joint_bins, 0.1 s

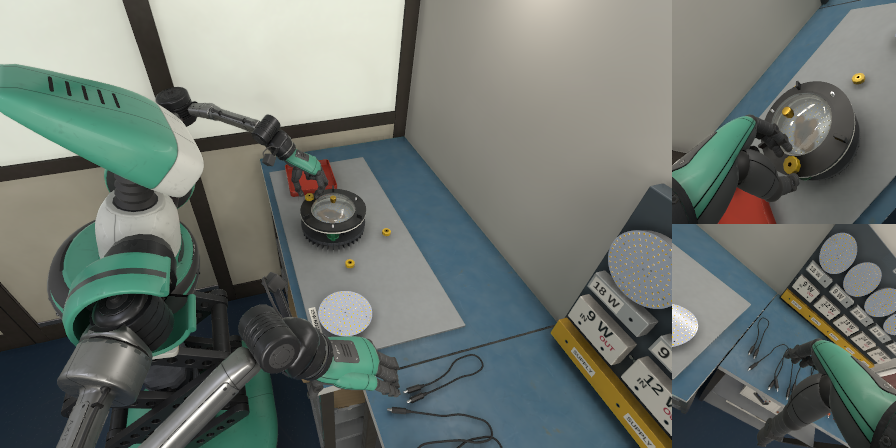R joints 111 110 -69 132 -87 79 -157, 387 -391 1017, 0 0 -100, 100 0 0, 96, tips 15 -12 123, 21 106 124, 4 106 125, -13 107 122, -28 104 102. L joints 140 83 -121 135 74 -62 39, 457 235 914, -1 2 -100, -96 28 1, 30, tips 15 -24 125, 24 -69 126, 6 -70 126, -10 -41 65, -22 -40 58. Torso joints 167. Base. Camera 296 -664 1605, 19 72 -67, 96 -27 -1

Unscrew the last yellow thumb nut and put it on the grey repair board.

128 128 128 128 128 128 128 255 128 128 128 128 128 128 128 128 128 128 128 128 128 128 128 124 127 131 116 160 132 72 80 128 128 128 128 128 128 128 128 128 128 128 128 128 128 129 128 128 128 128
